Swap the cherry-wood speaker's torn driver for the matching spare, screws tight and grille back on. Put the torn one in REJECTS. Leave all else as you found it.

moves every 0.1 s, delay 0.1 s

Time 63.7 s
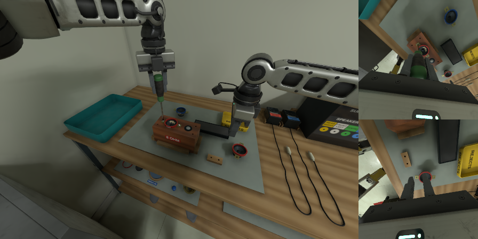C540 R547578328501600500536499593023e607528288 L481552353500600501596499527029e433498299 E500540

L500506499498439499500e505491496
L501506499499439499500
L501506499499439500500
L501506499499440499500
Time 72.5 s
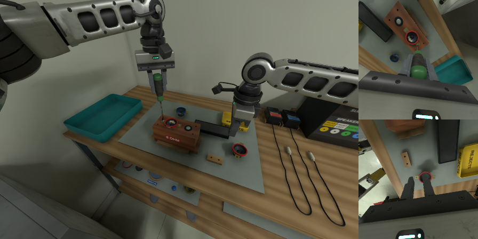C540 R547578328501600500536499593023e607527288 L481551352500600501404500473029e429508303 E500540

L501507500499452501500
L501506500499442500500
L500506500499439500500
L500506500499439500500e502494498
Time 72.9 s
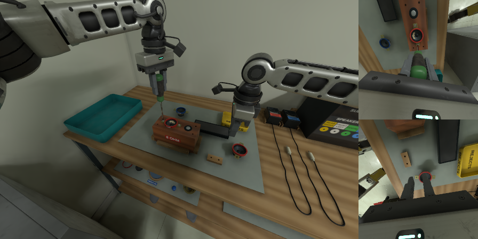C540 R547578328501600501536499593023e606528288 L481551352500600501441501419029e430507303 E500540

L500506500498439500500
L500506500498439500500
L500506500498439500500
L500506500498439500500
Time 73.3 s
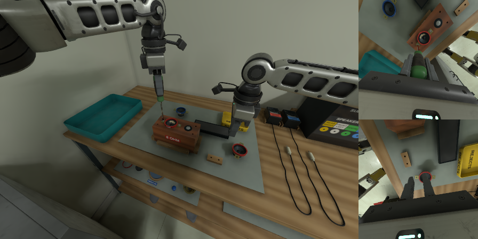C540 R547578328501600500536499593023e607528288 L482551352500600501527501404029e430504302 E500540

L500506500498439501500
L500506500498439500500
L500506500498439500500e504493498
L500506500498439500500e504492497
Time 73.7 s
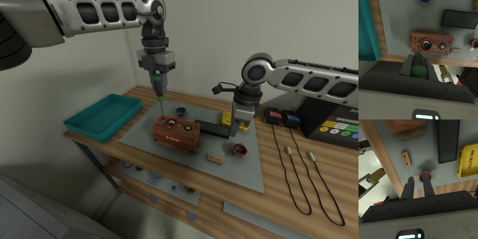C540 R547578328501600501536499593023e607528288 L481551353500600501592500461029e431502301 E500540

L500506500498439500500e503494497
L500506500498439499500e502495497
L500506499498439499500
L500506499498440499500
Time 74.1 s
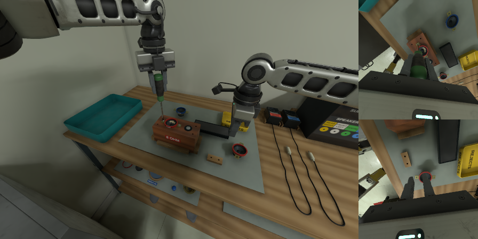C540 R547578328501600500536499593023e607528288 L481551353501600501588499548029e433498299 E500540

L500506499499440500500
L501506499499439499500
L500506499499439499500
L500506500499439499500
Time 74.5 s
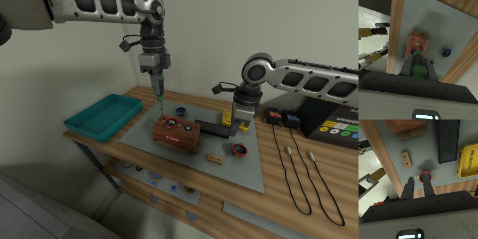C540 R547578328501600501536499593023e607528288 L481551353500600501517499598029e434495298 E500540

L501506500499443499500e507491495
L501506500499464500500
L501506500499486500500
hold
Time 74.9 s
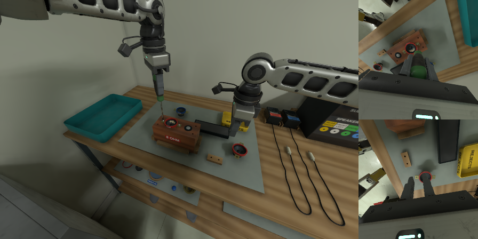C540 R547578328501600501536499593023e607528288 L481551353500600501455499589029e436491296 E500540

hold
L500500500500501499500
L500495500500507500500
L501495500500525500500
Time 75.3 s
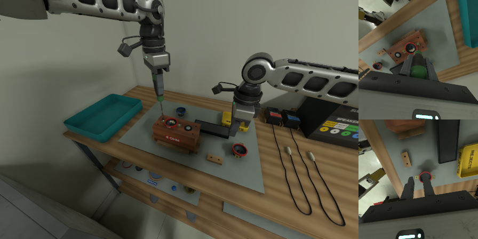C540 R547578328501600500536499593023e607527288 L481551352500600501454499589029e436491296 E500540

L501497500500545500500
L500500501500555500500
L500500501500558500500
L501500500500559500500
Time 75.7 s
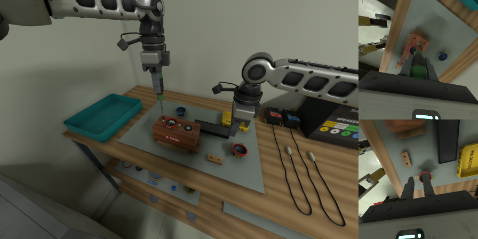C540 R547578327501600500536499593023e607527288 L481550352501600500521500598029e434494297 E500540

L501500500500560500500
L501500500501560500500
L501500500501560500500e499505503
L501500499500560500500
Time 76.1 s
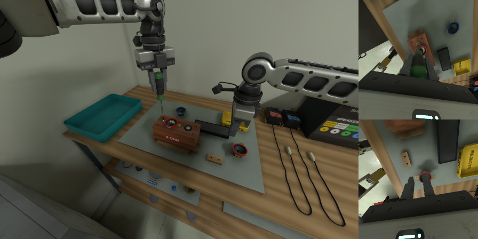C540 R547578327501600500536499593023e607527288 L481550353501600500584500554029e433498299 E500540

L501500499500560500500
L501500500500559500500
L501500500500559500500
L501500499500560500500
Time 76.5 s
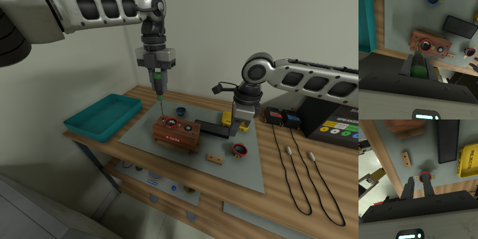C540 R547578327501600500536499593023e607527288 L482550352500600499591500458029e432501301 E500540

L500500499501560500500
L499500499501560500500e497503501
L499500499500560500500
L500499499500560500500
